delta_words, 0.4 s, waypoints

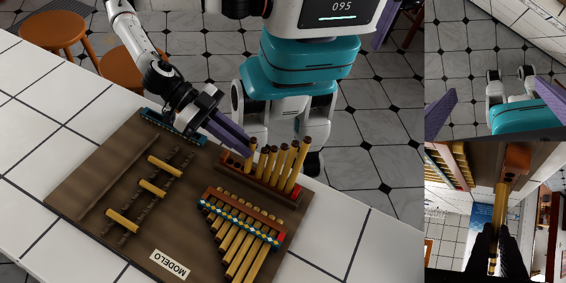R 106 621 488, 80 35 -48, 51 0 86, 14. L 457 468 693, 0 100 0, -99 0 -17, 128. Base. Camera 1668, 3 77 63, 100 -4 0

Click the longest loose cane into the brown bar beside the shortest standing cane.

R right 11 down 5 away 4 tipaway 0 close 14 L right 0 B501500500
